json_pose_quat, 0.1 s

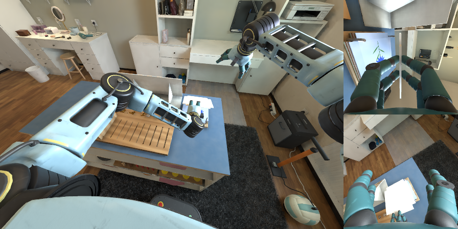R 733 -100 1156, 62 4 -79, -33 -89 -30, 112, tips 19 -66 131, 19 66 131, -19 66 131, -19 -66 131. L 608 36 959, 92 10 -38, 38 2 93, 0, tips 19 6 130, 19 -7 130, -19 -7 130, -19 6 130. Base. Head 17 50. Camera 129 22 1430, 62 19 -76, 29 -96 0
{"right": {"position": [0.733, -0.100, 1.156], "rotation": [0.093, -0.921, 0.211, -0.314], "gripper": 0.112, "thumb": [0.019, -0.066, 0.131], "index": [0.019, 0.066, 0.131], "middle": [-0.019, 0.066, 0.131], "ring": [-0.019, -0.066, 0.131]}, "left": {"position": [0.608, 0.036, 0.959], "rotation": [0.371, 0.560, 0.612, 0.418], "gripper": 0.000, "thumb": [0.019, 0.006, 0.130], "index": [0.019, -0.007, 0.130], "middle": [-0.019, -0.007, 0.130], "ring": [-0.019, 0.006, 0.130]}, "base": [0.000, 0.000, 0.000], "head": [0.295, 0.866]}

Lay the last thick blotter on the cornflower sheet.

{"right": {"position": [0.732, -0.100, 1.156], "rotation": [0.092, -0.921, 0.211, -0.314]}, "left": {"position": [0.607, 0.039, 0.946], "rotation": [0.360, 0.575, 0.598, 0.426], "thumb": [0.019, -0.011, 0.122], "index": [0.019, 0.022, 0.111], "middle": [-0.019, 0.021, 0.111], "ring": [-0.019, -0.021, 0.112]}}
